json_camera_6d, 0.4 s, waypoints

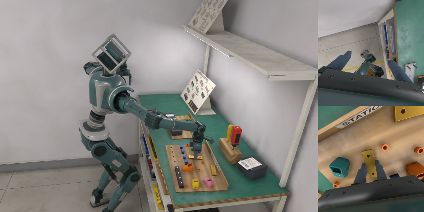R 226 315 1663, -5 90 42, -7 42 -91, 25. L -308 -201 2322, -4 90 43, 96 15 -23, 110. Base. Camera 997, 5 -91 -42
{"right": {"position": [0.226, 0.315, 1.663], "rotation": [0.996, 0.078, -0.040, -0.069, 0.419, -0.905], "gripper": 0.025}, "left": {"position": [-0.308, -0.201, 2.322], "rotation": [0.267, -0.401, 0.876, 0.963, 0.149, -0.225], "gripper": 0.110}, "base": [0.000, 0.000, 0.000]}

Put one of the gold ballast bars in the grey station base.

{"right": {"position": [0.224, 0.276, 1.656], "rotation": [0.994, 0.088, -0.059, -0.090, 0.421, -0.903], "gripper": 0.002}, "left": {"position": [-0.308, -0.201, 2.322], "rotation": [0.267, -0.401, 0.876, 0.963, 0.149, -0.225], "gripper": 0.110}, "base": [0.000, 0.000, 0.000]}
